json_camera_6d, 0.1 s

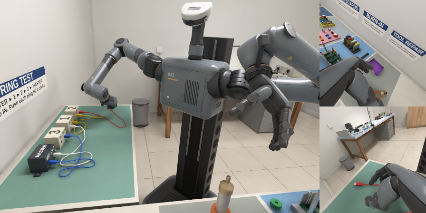R -337 -13 1188, -56 36 75, 82 6 57, 16, tips 17 24 124, 26 69 125, 6 44 75, -13 40 67. L 219 46 425, -63 73 -26, -78 -58 25, 96, tips 17 13 122, 29 -106 123, 6 -107 125, -18 -107 121. Base. Camera 506, 5 -93 -36
{"right": {"position": [-0.337, -0.013, 1.188], "rotation": [-0.160, -0.930, 0.330, 0.816, 0.063, 0.574], "gripper": 0.016, "thumb": [0.017, 0.024, 0.124], "index": [0.026, 0.069, 0.125], "middle": [0.006, 0.044, 0.075], "ring": [-0.013, 0.040, 0.067]}, "left": {"position": [0.219, 0.046, 0.425], "rotation": [-0.036, -0.362, -0.932, -0.776, -0.577, 0.254], "gripper": 0.096, "thumb": [0.017, 0.013, 0.122], "index": [0.029, -0.106, 0.123], "middle": [0.006, -0.107, 0.125], "ring": [-0.018, -0.107, 0.121]}, "base": [0.000, 0.000, 0.000]}

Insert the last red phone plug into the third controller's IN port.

{"right": {"position": [-0.333, -0.016, 1.227], "rotation": [-0.156, -0.890, 0.428, 0.885, 0.067, 0.461], "gripper": 0.017, "thumb": [0.016, 0.023, 0.124], "index": [0.025, 0.069, 0.125], "middle": [0.006, 0.044, 0.074], "ring": [-0.013, 0.040, 0.067]}, "left": {"position": [0.219, 0.046, 0.425], "rotation": [-0.036, -0.362, -0.931, -0.776, -0.577, 0.254], "gripper": 0.096, "thumb": [0.017, 0.013, 0.122], "index": [0.029, -0.106, 0.123], "middle": [0.006, -0.107, 0.125], "ring": [-0.018, -0.107, 0.121]}, "base": [0.000, 0.000, 0.001]}
